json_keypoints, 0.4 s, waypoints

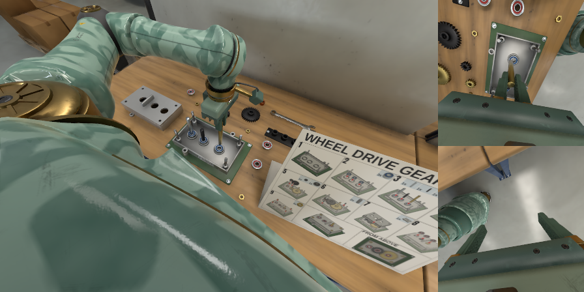R 120 -527 130, 0 -1 -100, 1 -100 1, 110. L 327 222 178, 2 0 -100, -99 -15 -2, 14. Base. Head 40 60. Camera 106 43 538, 38 32 -87, 64 -77 0
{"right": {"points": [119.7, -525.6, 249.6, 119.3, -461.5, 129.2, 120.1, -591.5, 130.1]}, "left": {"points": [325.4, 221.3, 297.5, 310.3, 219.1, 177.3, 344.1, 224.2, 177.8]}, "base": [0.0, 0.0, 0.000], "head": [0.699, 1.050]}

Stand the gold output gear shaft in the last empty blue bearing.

{"right": {"points": [120.6, -525.6, 249.1, 120.1, -461.5, 128.6, 121.0, -591.5, 129.6]}, "left": {"points": [318.8, 221.3, 291.2, 309.8, 220.1, 171.1, 329.6, 223.1, 171.3]}, "base": [-0.3, 0.2, 0.000]}
